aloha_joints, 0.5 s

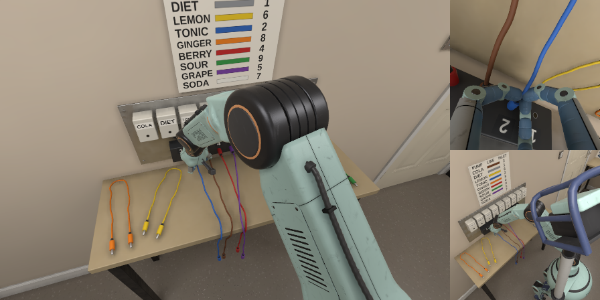R joints -15 35 91 -24 22 -53, 616 145 912, 43 0 -90, 3 100 1, 0, tips 0 -13 132, 5 1 133, -4 3 133. Torso joints 262. Base. Camera 49 187 1515, 69 -20 -69, -28 -96 0
[-0.270, 0.612, 1.592, -0.415, 0.390, -0.933, 0.00, 0.000, -0.013, 0.132, 0.005, 0.001, 0.133, -0.004, 0.003, 0.133, 0.262, 0.000, 0.000, 0.000]

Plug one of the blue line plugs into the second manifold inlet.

[-0.270, 0.606, 1.599, -0.411, 0.386, -0.944, 0.11, 0.000, 0.001, 0.121, -0.015, -0.009, 0.111, 0.016, -0.009, 0.111, 0.262, 0.000, 0.000, 0.000]
